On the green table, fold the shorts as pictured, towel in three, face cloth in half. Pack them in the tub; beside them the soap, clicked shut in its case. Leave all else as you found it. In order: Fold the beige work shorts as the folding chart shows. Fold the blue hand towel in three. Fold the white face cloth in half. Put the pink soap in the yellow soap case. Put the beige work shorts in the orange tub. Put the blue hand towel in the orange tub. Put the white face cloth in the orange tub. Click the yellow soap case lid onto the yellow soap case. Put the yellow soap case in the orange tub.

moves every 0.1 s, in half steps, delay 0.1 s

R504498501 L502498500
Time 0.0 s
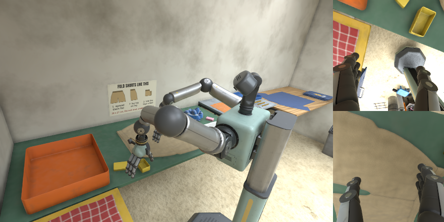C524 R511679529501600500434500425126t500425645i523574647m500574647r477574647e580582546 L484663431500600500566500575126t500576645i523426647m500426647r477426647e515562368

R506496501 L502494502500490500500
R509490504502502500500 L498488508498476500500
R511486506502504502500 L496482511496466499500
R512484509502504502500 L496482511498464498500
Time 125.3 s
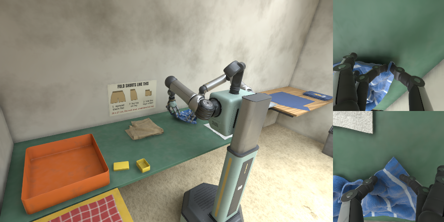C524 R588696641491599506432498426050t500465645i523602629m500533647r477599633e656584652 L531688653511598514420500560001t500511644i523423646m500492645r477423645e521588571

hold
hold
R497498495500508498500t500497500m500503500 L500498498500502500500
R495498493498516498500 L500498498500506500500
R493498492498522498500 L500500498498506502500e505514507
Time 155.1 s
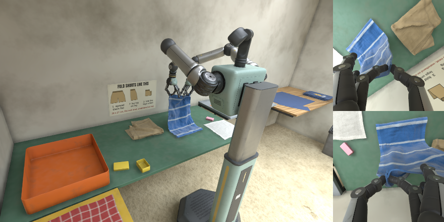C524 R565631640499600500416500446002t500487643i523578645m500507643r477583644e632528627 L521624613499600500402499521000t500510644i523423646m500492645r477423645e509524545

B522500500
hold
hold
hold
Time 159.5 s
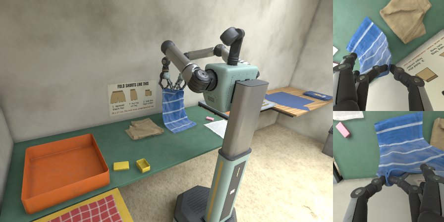C524 R551626663500600500416500446002t500487643i523578645m500507643r477583644e618530631 L507618635500600500402500521000t500510644i523423646m500492645r477423645e511527561

L500498498
hold
hold
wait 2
R500476498 L501478496502498500500
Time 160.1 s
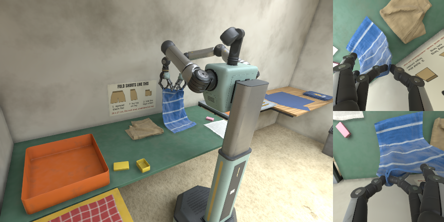C524 R551626663500600500416500446002t500487643i523578645m500507643r477583644e618530631 L507618635500600500402500521000t500510644i523423646m500492645r477423645e512527561

R500454498502500502500 L500456498504496499500
R500438498503500503500 L498440498504494499500
R500434498506500501500 L498436498504494499500
R498432502505500503500 L500432502506494499500
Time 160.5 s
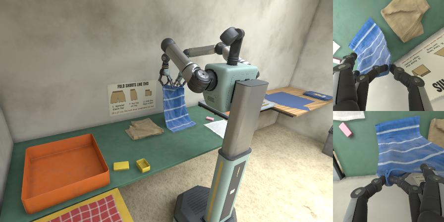C524 R550616663499600502416500446002t500487643i523578645m500507643r477583644e619526630 L506609635500600502402500518000t500510644i523423646m500492645r477423645e511523559

R497432505503500503500 L497432503506492499500
R496430507505500503500 L494434507506492499500
R494434509505500503500e487472473 L492436509508492500500
R492438510505500503500 L492442510508492500500
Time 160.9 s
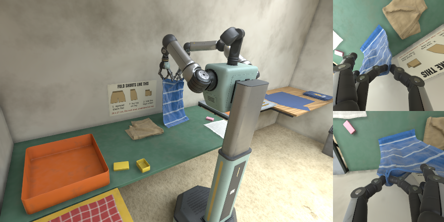C524 R549602665496600506416500446002t500487643i523578645m500507643r477583644e620519626 L505595637501600507401500513000t500510644i523423646m500492645r477423645e513517556

R491444512507500504500 L492446510510492500500
R491454512507500504500 L489456512510492500500
R491462514505500503500 L489462514508492500500
R488470518505500503500 L488472518508492500500
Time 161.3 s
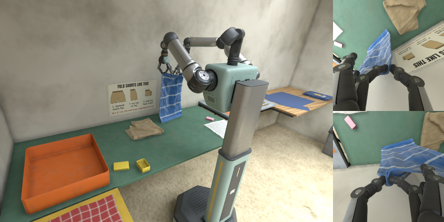C524 R547590668493599510416500446002t500487643i523578645m500507643r477583644e618514622 L503584640500599515400499506000t500510644i523423646m500492645r477423645e515514554

R488478518507500504500 L490480518508492500500
R490486516505500503500 L488488516508494500500
R493490515505500503500 L491490514508494500500
R493494513505500503500 L491494512508494500500
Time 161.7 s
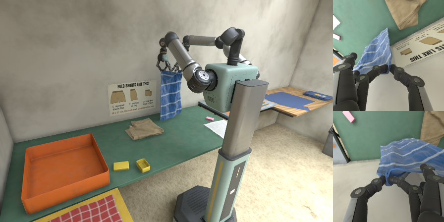C524 R544586673491599514416500446002t500487643i523578645m500507643r477583644e615514619 L500580645500598520400499501000t500510644i523423646m500492645r477423645e516514555

R494496511503500503500 L494496509506496499500
R497498505502500502500 L497498503504498501500
hold
L503500497
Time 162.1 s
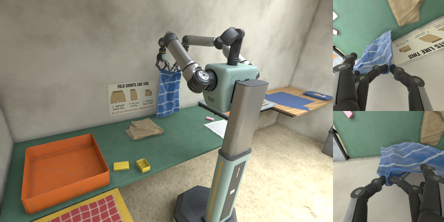C524 R542586675490598516416500447002t500487643i523578645m500507643r477583644e613515619 L498579647499597524400500498000t500510644i523423646m500493645r477423645e515515555

hold
R505506495 L503508495498502500500
R505516495498500500500 L504516493496504499500
R506524493497500497500 L506524493494504501500
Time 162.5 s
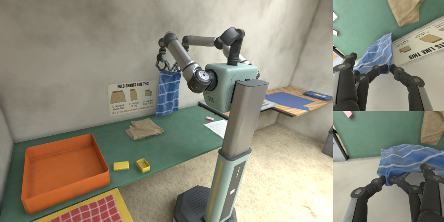C524 R542588675490598515415499447002t500487643i523578645m500507643r477583644e614516620 L498581647500597522400500500000t500510644i523423646m500493645r477423645e515516556

R506526491495500497500 L508526491494506501500
R509528486495500497500 L511528486492508500500
R512528482495498497500 L510526482490508500500
R515526479495498495500 L513524478489508502500
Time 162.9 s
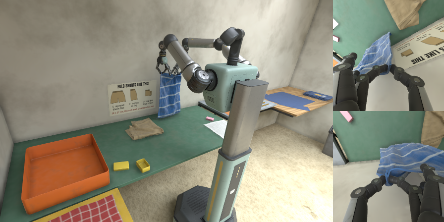C524 R543593673492599512416500447002t500487643i523578645m500507643r477583644e614518621 L500587645500599517400500505000t500510644i523423646m500493645r477423645e515517557

R517524479493500494500 L515522477489508502500e514502511
R517520477493500496500 L518520475490510500500
R518516475493500496500 L516516475490510500500
R515512477495500497500 L515512479490510500500
